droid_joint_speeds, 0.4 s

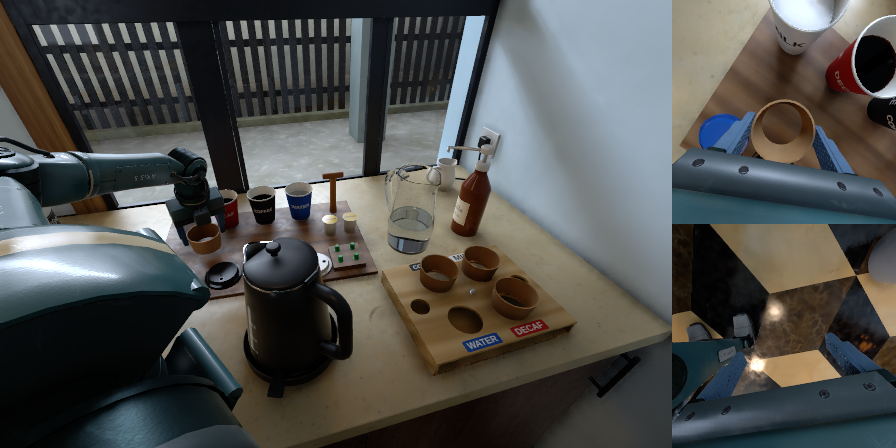R joints 3 36 -88 48 -160 13 -113, 91 -360 488, 0 -1 -100, 2 -100 1, 110. L joints 90 95 -112 73 -98 61 63, 305 718 939, 5 25 -97, 98 -19 0, 77. Torso joints 478. Base. Head 44 37. Camera 92 61 1421, 58 56 -60, 69 -72 0

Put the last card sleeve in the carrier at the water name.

[0.00, 0.00, 0.00, 0.00, 0.00, 0.00, 0.00, 0.00, 0.01, -0.25, 0.21, 0.41, -0.24, 0.36, 0.73, 0.34, 0.000, 0.000, 0.000, 0.000, 0.00, 0.00]
